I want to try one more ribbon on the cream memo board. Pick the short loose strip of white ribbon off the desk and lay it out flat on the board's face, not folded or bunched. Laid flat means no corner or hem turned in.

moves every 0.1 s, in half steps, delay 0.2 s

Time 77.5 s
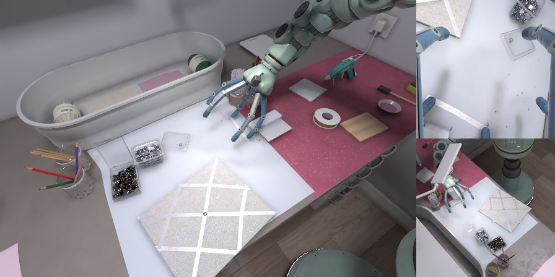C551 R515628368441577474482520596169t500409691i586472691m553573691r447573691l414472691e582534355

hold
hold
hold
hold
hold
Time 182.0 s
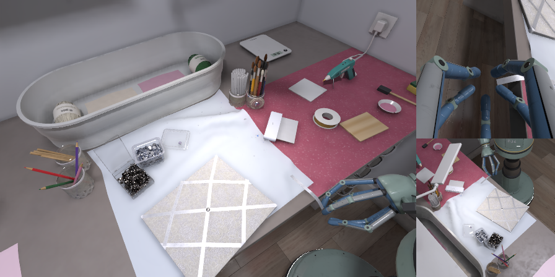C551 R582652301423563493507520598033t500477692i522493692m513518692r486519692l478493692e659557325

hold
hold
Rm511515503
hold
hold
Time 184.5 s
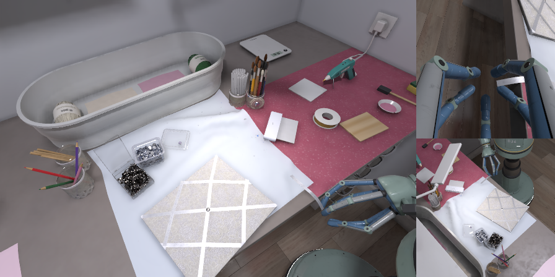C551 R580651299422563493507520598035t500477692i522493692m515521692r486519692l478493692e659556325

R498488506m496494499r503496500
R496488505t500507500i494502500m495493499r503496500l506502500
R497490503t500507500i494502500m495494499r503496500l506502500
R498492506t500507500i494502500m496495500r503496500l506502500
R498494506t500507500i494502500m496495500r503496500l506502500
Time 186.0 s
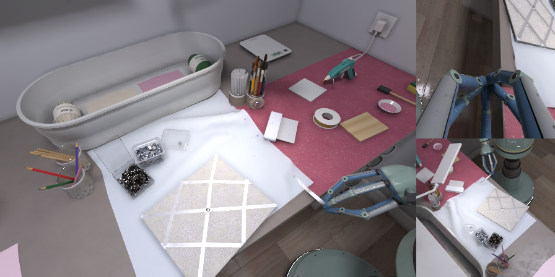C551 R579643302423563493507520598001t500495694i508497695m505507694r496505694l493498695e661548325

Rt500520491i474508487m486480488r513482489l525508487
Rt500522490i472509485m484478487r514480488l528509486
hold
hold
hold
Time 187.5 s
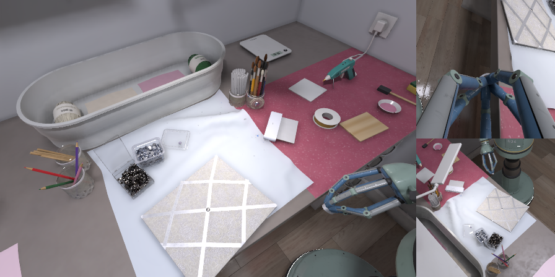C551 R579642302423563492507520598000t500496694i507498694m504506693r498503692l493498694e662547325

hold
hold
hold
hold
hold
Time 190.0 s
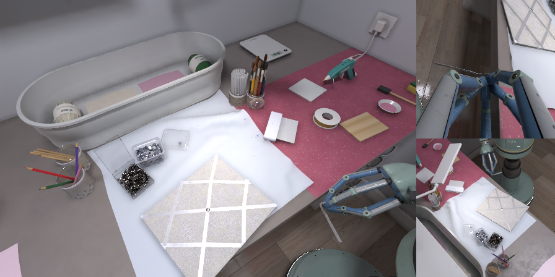C551 R579642302423563492507520598000t500496694i507498694m504506693r498503692l493498694e662547325

hold
hold
hold
hold
hold
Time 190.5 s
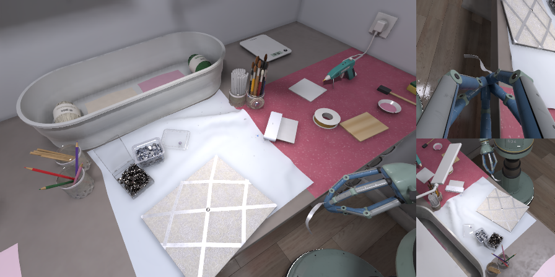C551 R579642302423563492507520598000t500496694i507498694m504506693r498503691l493498694e662547325

hold
hold
hold
hold
hold
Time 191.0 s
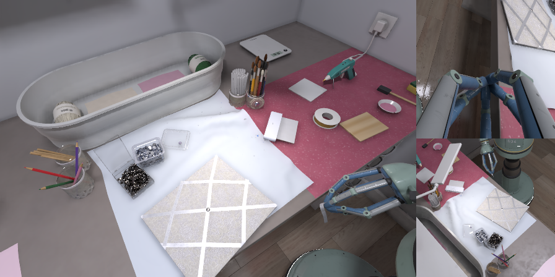C551 R579642302423563492507520598000t500496694i507498694m504506693r498502691l493498694e662547325

hold
hold
hold
hold
hold
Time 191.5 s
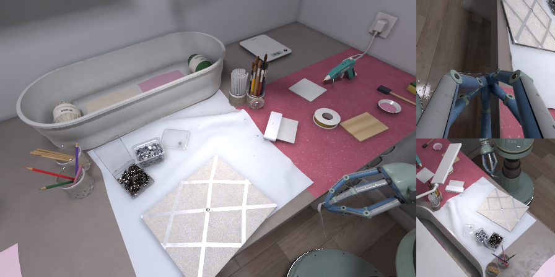C551 R579642302423563492507520598000t500496694i507498694m504506693r498502691l493498694e662547325

hold
hold
hold
hold
hold
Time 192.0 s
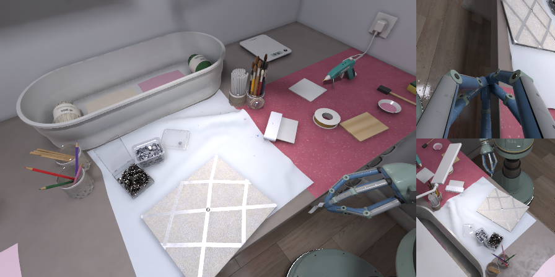C551 R579642302423563492507520598000t500496694i507498694m504506693r498502691l493498694e662547325

hold
hold
hold
hold
Ri472509486
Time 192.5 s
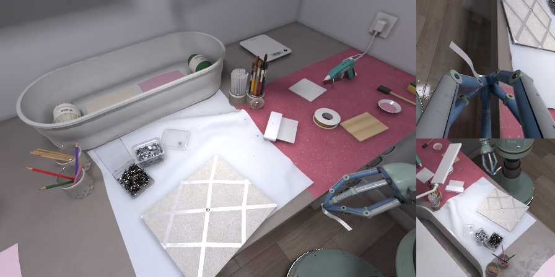C551 R579642302423563492507520598000t500496694i507498694m504506693r498502691l493498695e662547325

hold
hold
hold
hold
hold
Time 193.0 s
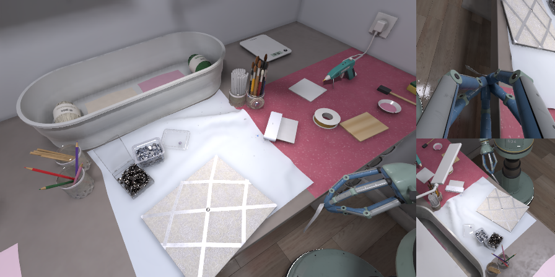C551 R579642302423563492507520598000t500496694i507498694m504506693r498502691l493498695e662547325

hold
hold
hold
hold
hold
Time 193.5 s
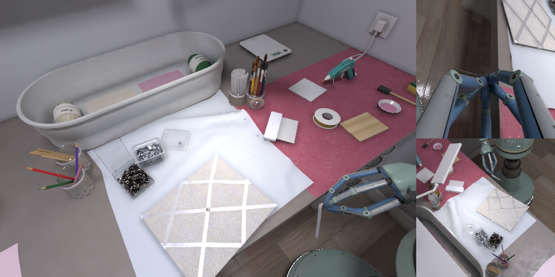C551 R579642302423563492507520598000t500496694i507498694m504506693r498502691l493498695e662547325

hold
hold
hold
hold
hold
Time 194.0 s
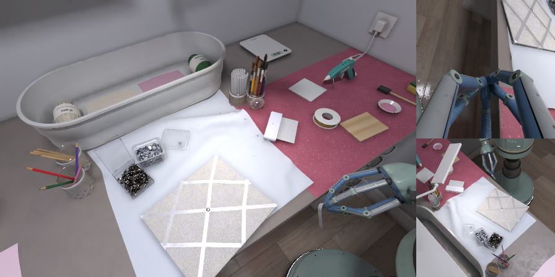C551 R579642302423563492507520598000t500496694i507498694m504506693r498502691l493498695e662547325

hold
hold
hold
R492486504
R482470506
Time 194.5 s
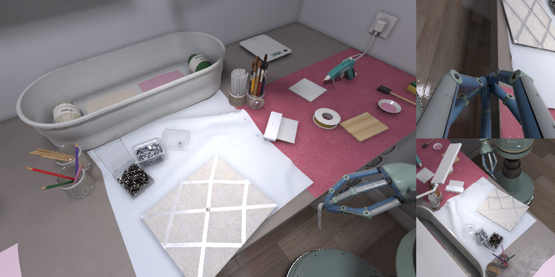C551 R579642302423563492507520598000t500496694i507498694m504506693r498502691l493498695e662547325

R471460507
R458456509497500500500e474466509
R441454505493502499500e453466518
R425454502489506501500
R416458500484508500500
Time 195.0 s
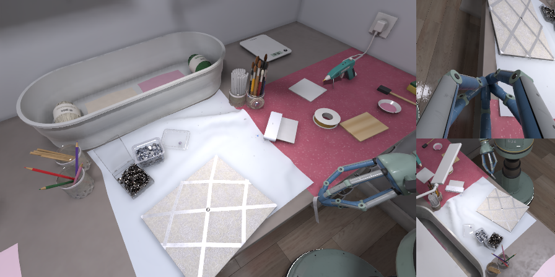C551 R569632303423564492508522597000t500496694i507498694m504506693r498502691l493498695e656539326

R409464496480508499500
R404468492477510499500
R406472491476512501500
R404476489474514499500e385480521
R403480488473514498500
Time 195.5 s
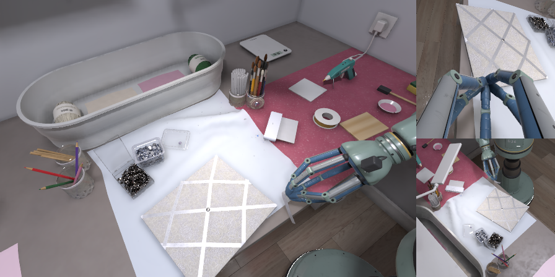C551 R545622302423563486516540590000t500496694i507498694m504506693r498502691l493498695e633531331

R403482488473516498500
R404482486473516498500
R404482486473516498500
R404486486473516498500
R405488485473516498500
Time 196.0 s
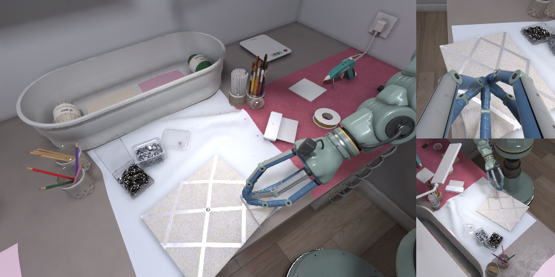C551 R519616298423560479528561574000t500496694i507498694m504506693r498502691l493498695e598523333

R405486482474516499500
R405486482474516499500
R406484483477514499500
R409484483482512500500
R418484485487510500500
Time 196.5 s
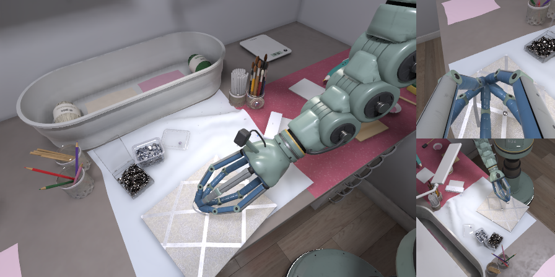C551 R493612292422556473537576553000t500496694i507498694m504506693r498502691l493498695e568518325

R432484487492506501500
R445486490496504502500
R459488496
R470490498
R486494498500502500500
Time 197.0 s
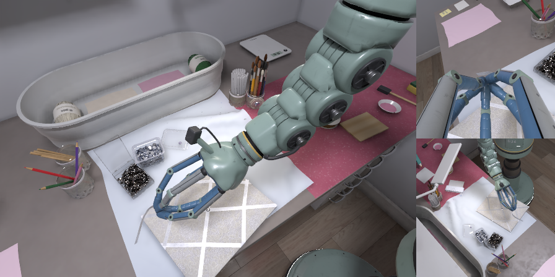C551 R475608289421554472539580545000t500496694i507498694m504506693r498502691l493498695e553515316

hold
hold
hold
hold
hold
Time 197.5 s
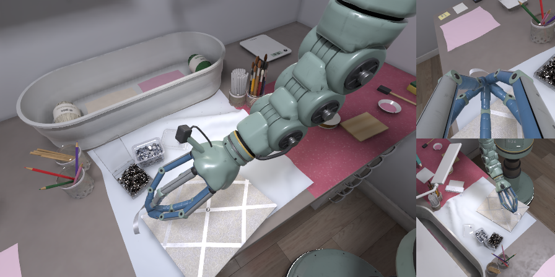C551 R474607289421554473539580545000t500496694i507498694m504506693r498502691l493498695e552515315

hold
hold
hold
hold
hold
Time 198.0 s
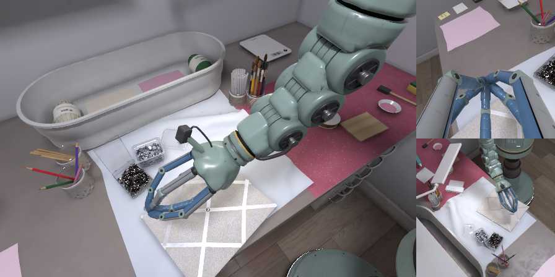C551 R474607289421554473539580545000t500496694i507498694m504506693r498502691l493498695e552515315

hold
hold
hold
hold
hold
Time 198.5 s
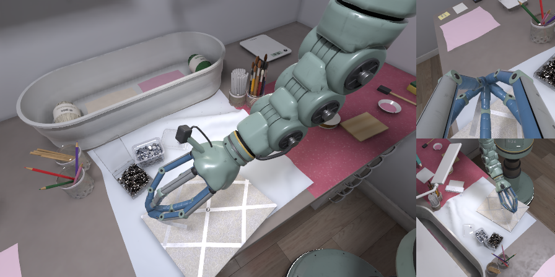C551 R474607289421554473539580545000t500496694i507498694m504506693r498502691l493498695e552515315

hold
hold
hold
hold
hold
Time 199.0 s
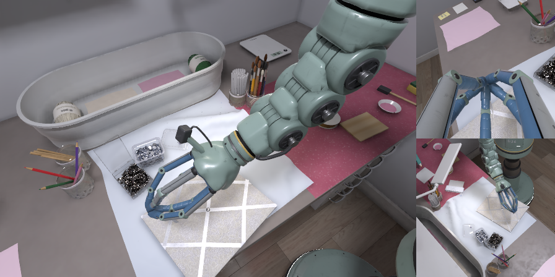C551 R474607289421554473539580545000t500496694i507498694m504506693r498502691l493498695e552515315

hold
hold
hold
hold
hold
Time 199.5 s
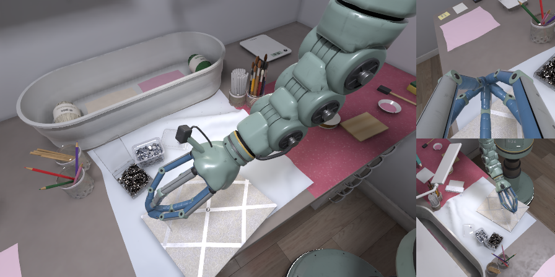C551 R474607289421554473539580545000t500496694i507498694m504506693r498502691l493498695e552515315

hold
hold
hold
hold
hold
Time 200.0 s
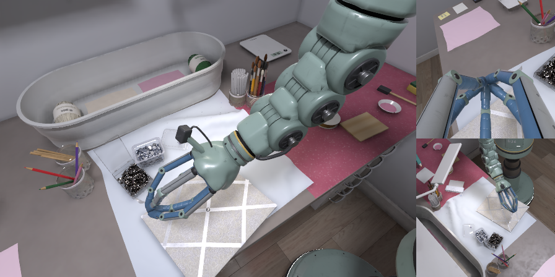C551 R474607289421554473539580545000t500496694i507498694m504506693r498502691l493498695e552515315

hold
hold
hold
hold
hold
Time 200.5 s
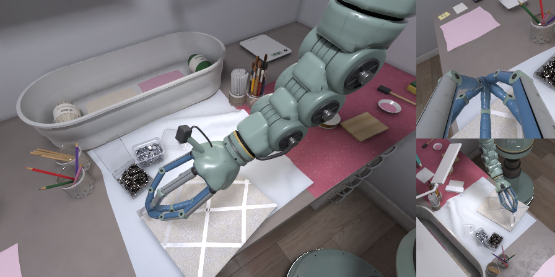C551 R474607289421554473539580545000t500496694i507498694m504506693r498502691l493498695e552515315

hold
hold
hold
hold
hold
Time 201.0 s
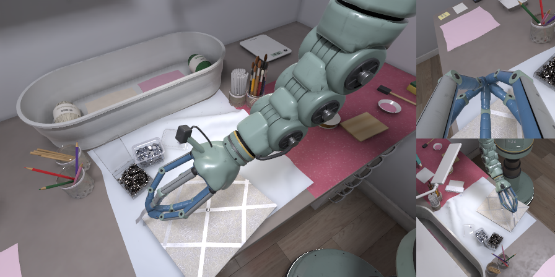C551 R474607289421554473539580545000t500496694i507498694m504506693r498502691l493498695e552515315

hold
hold
hold
hold
hold
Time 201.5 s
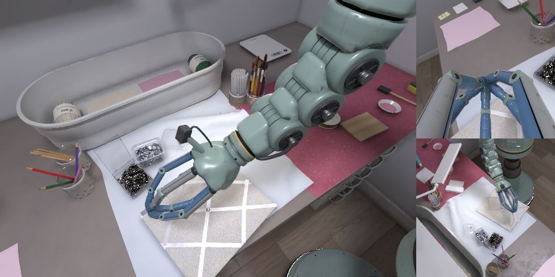C551 R474607289421554473539580545000t500496694i507498694m504506693r498502691l493498695e552515315

hold
hold
hold
hold
hold
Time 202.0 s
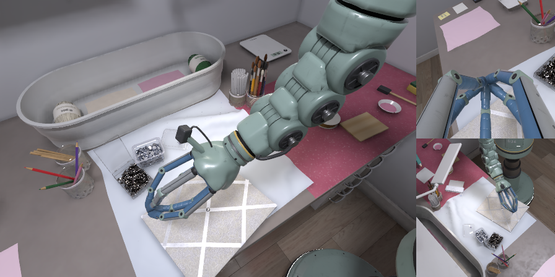C551 R474607289421554473539580545000t500496694i507498694m504506693r499502691l493498695e552515315

hold
hold
R510510501
R521520500
R530522502501498498500
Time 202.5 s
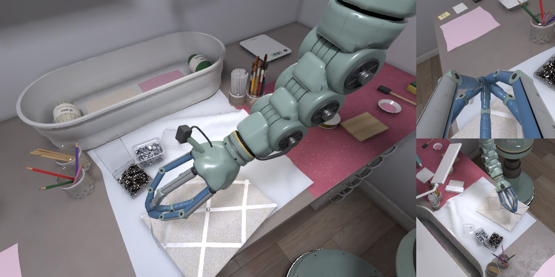C551 R474608289421554473539580545000t500496694i507498694m504506693r499502691l493498695e553515315

R531520503501494498500
R533518504501492498500
R534516503501490496500
R536514504501490496500
R536516504501488496500
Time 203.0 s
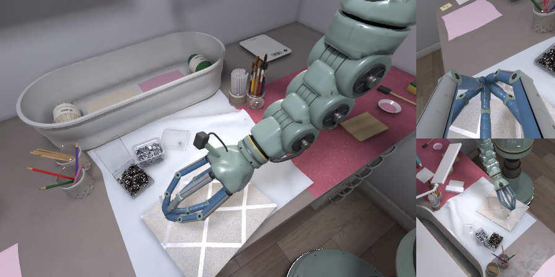C551 R483613289423556470539579548000t500496694i507498694m504506693r499502691l493498695e557519320

R536520504502486494500
R536520504504486495500
R537524505504486495500
R540528505502484494500
R544532504504482493500
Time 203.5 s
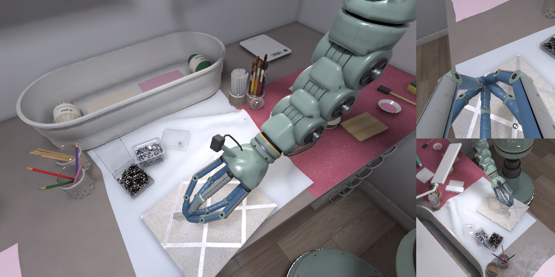C551 R493619290429560462536576554000t500496694i507498694m504506693r499502691l493498695e560521325

R549534505504484493500
R547536506502486494500
R547536506502488494500
R546532505503492497500
R546530502501496498500
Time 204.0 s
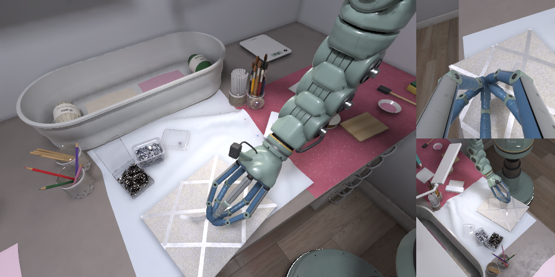C551 R507629291439565455532573561000t500496694i507498695m504506693r499502691l493498695e563526330

R544526501
R541520501
R537514500
R528510501
R514504502
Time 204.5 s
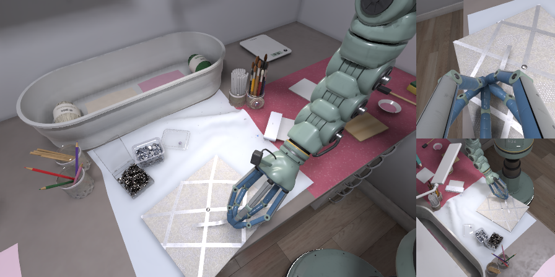C551 R518635291440565454531572562000t500496694i507498694m504506693r499502691l493498695e572532334

hold
hold
hold
hold
hold
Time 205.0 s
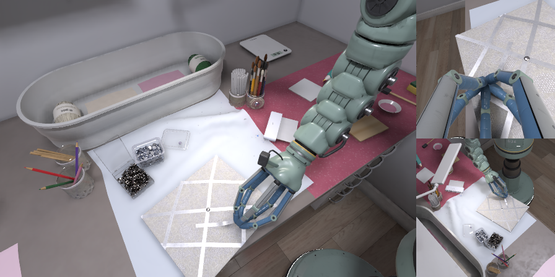C551 R520635291440565454531572562000t500496694i507498694m504506693r499502691l493498695e573532334

hold
hold
hold
hold
hold
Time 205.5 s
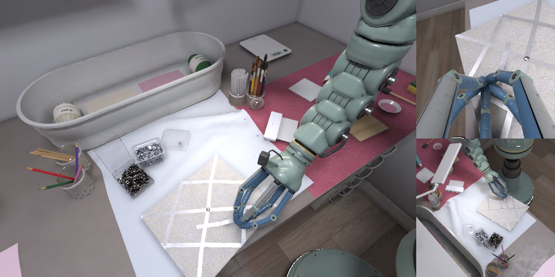C551 R520635291440565454531572562000t500496694i507498694m504506693r499502691l493498695e573532334

hold
hold
hold
hold
hold
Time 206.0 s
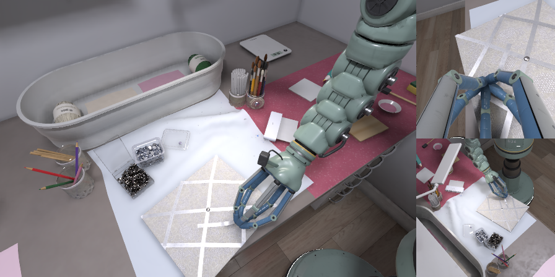C551 R520635291440565454531572562000t500496694i507498694m504506693r499502691l493498695e573532334

hold
hold
hold
hold
hold
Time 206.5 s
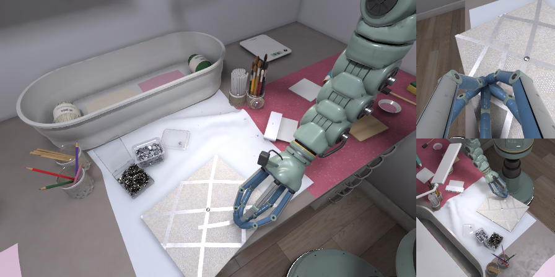C551 R520635291440565454531572562000t500496694i507498694m504506693r499502691l493498695e573532334

Rt500516492i477507488m488483490r509487493l523508488
Rt500503495i492503493m496494494r501499497l508503493
Rt500490497i506498496m504505497r493509500l495498496
Rt500488498i509497497m506508498r491512501l492497497
Rt500490500i509497499m506508500r491513503l493498499
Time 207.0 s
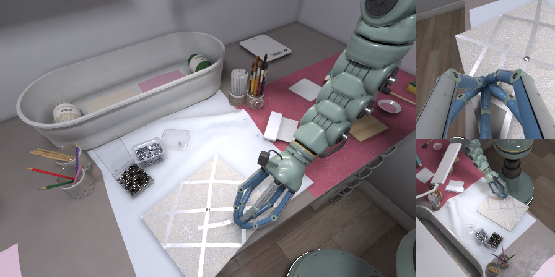C551 R520635291440565454531572562001t500493691i509497692m505507691r498503689l491497692e573532334

Ri506498501m503504501r496506502
Ri502499501
hold
R507500501i499500500
R517498504
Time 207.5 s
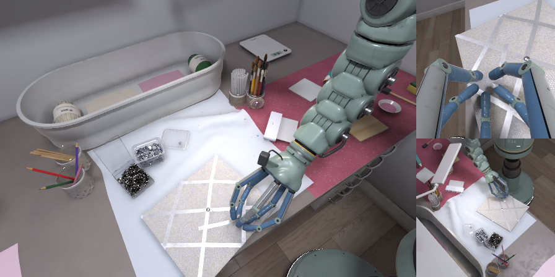C551 R520635291440565454531572562022t500483691i517494692m510514691r490514692l484495691e573532334

R529492509
R536486513
R544476513e537478524
R550466516t500499500i501500500m500501500l498500500
R551454520t500493500i506498500m504505500r496505499l493498500
